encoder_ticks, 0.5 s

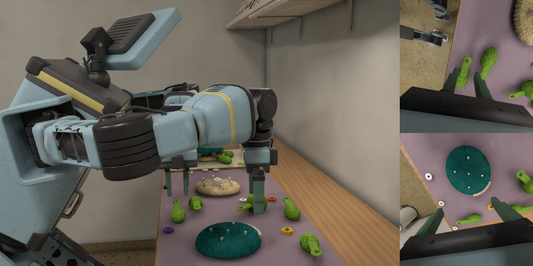R joints 132 58 -91 99 -84 96 -131, 528 -342 138, 0 -1 -100, 13 99 -1, 110. L joints 129 -5 -93 100 96 -85 17, 357 -112 80, -1 0 -100, 100 5 -1, 35. Torso joints 323. Base. Camera 352 -1102 440, 7 98 -19, 100 -8 -3
3555,2705,1010,3170,1088,3146,556,110,3515,1989,989,3181,3140,1077,2245,35,323,0,0,2048

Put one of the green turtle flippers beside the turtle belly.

3555,2705,1010,3170,1088,3146,556,110,3500,1987,975,3184,3123,1088,2246,35,323,0,0,2048
